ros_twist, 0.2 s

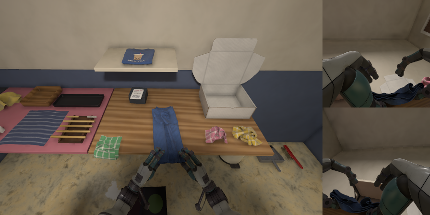R 538 -108 800, 76 64 -5, 4 3 100, 63, tips 21 16 154, 30 99 155, 6 99 155. L 542 4 800, 77 -63 -6, -4 4 -100, 62, tips 21 -17 153, 30 -99 155, 6 -99 155. Base. Head 0 43. Camera 165 0 1504, 73 0 -68, 0 -100 0

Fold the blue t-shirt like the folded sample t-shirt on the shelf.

right_twist: {linear: {x: 0.000, y: 0.000, z: -0.005}, angular: {x: 0.00, y: 0.00, z: 0.00}}
right_gripper: {position: 0.055}
right_thumb: {thumb_x: 0.000, thumb_y: 0.022, thumb_z: 0.004}
right_index: {index_x: 0.000, index_y: -0.026, index_z: 0.000}
right_middle: {middle_x: 0.000, middle_y: -0.026, middle_z: 0.000}
left_twist: {linear: {x: -0.005, y: 0.005, z: -0.009}, angular: {x: 0.00, y: 0.00, z: 0.00}}
left_gripper: {position: 0.054}
left_thumb: {thumb_x: -0.001, thumb_y: -0.022, thumb_z: -0.001}
left_index: {index_x: 0.000, index_y: 0.026, index_z: 0.000}
left_middle: {middle_x: 0.000, middle_y: 0.025, middle_z: 0.000}
cmd_vel: {linear: {x: 0.000, y: 0.000}, angular: {z: 0.00}}
head: {pan: 0.00, tilt: 0.00}
